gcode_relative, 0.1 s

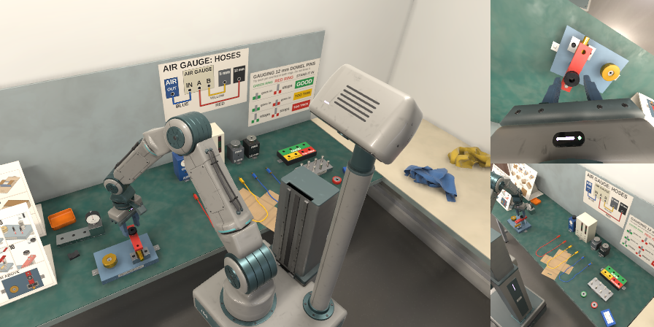R 182 -477 929, 0 0 -100, 95 32 0, 44. Base. Camera 460 385 1908, -53 -56 -63, -74 67 3

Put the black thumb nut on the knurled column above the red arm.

G91 G1 X-0.3 Y0.0 Z-1.5
